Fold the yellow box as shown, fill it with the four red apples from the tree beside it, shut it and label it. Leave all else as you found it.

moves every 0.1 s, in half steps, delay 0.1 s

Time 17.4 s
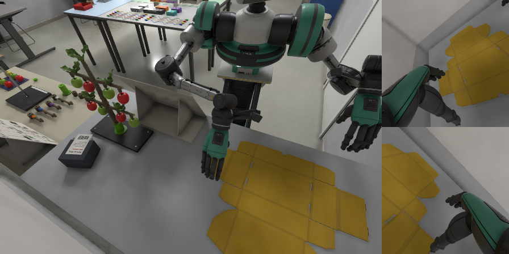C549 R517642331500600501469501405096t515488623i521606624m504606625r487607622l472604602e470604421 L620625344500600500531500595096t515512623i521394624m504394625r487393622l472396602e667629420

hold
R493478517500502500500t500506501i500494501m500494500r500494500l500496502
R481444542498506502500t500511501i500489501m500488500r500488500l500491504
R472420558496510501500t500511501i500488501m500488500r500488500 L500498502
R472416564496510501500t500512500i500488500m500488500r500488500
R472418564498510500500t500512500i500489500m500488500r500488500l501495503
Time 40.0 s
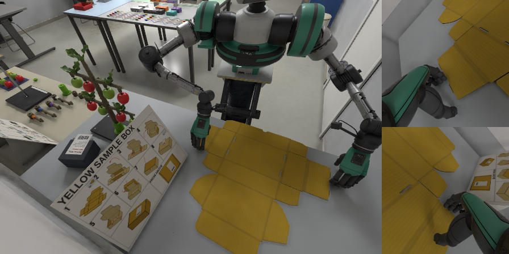C549 R505674381506599515463516409067t515506624i521588625m504588625r488589622l473589609e446604449 L634675335509599513552484584068t515495624i520411625m504412625r488412622l473409609e669629427

R488490524 L492494527i502501500
R493476503 L501480508
R497450493 L504452501
R500434498i500501500 L500434500i499500500
R500452500 L500452502
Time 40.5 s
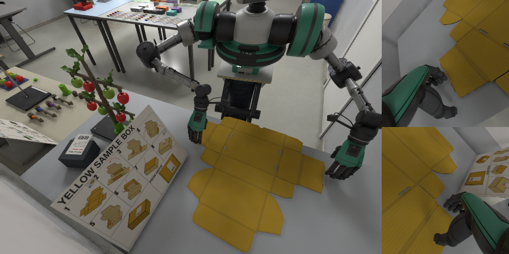C549 R503668386506599516463517409067t515506624i521587625m504588625r488589622l473589609e443601455 L632670341509599514552483584067t515495624i522412625m505412625r488412622l473409609e671628431

R500482500 L500482502
R500498500
hold
hold
hold
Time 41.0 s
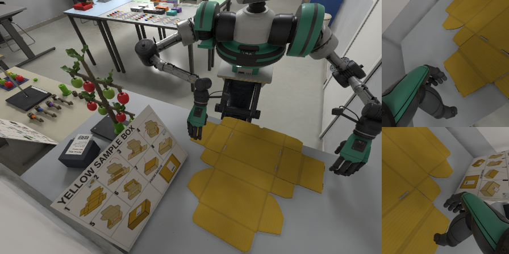C549 R503662386506599516463517409067t515506624i521588625m504588625r488589622l473589609e443599455 L632664341509598515552483584067t515495624i521412625m505412625r488412622l473409609e672626429

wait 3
Li500499500
Lt500504501i499495501m499511498r500507499l500502501
Lt500510500i497489500m500534480r500528490l502519502
Lt500515499i495486499m501540462r502546467l506545490
Lt500513498i495488498m502530458r503539452l507550464
Lr502520460l503530452
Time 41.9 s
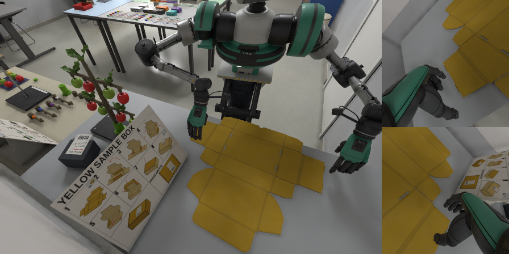C549 R503662386506599516463517409067t515506624i521588625m504588625r488589622l473589609e443599455 L632664341509598515552483584066t515504625i518401625m505445606r488441610l475431610e672626429

Ll501508464
Lm501501494l500498483
Lm500500495r500500498l500499496
R506500491498492498500t500507500i500494500m500494500r500495500l499496500 L486498510495504505500t500495501i500505501m500500496r500499496l500499497
R513498472496476497500t500513500i500488500m500489500r500489500l499491500e502492488 L463498527487512516500t500490501i500511501
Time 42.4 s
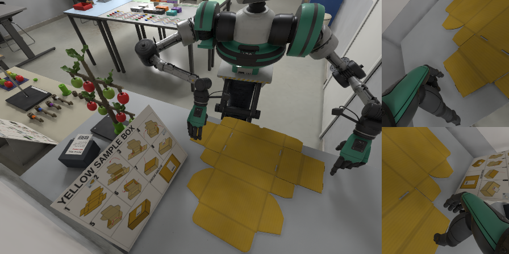C549 R503662386506599516464517408067t515506624i521588625m504588625r488589622l473589609e443599455 L632664341509599514552483584070t515512623i515396624m506457575r490461570l479461561e672627430

R517496458496466499500t500513500i500488500m500488500r500488500l500491500 L447498538482518523500t500488501i500512501
R519496454496464499500t500512500i500488500m500488500r500488500 L443496542480520525500t500489499i500508499
R519496454494464499500t500509500i500488500m500488500r500488500l500493499 L443496542479520527500t500494499
R519496454492464499500t500508500i500488500m500488500r500488500l500491499 L443498540481520527500t500496498i500503496
R519496454492464499500t500509500i500488500m500487500r500487500l500490500 L443498540481520527500t500496499i500502500
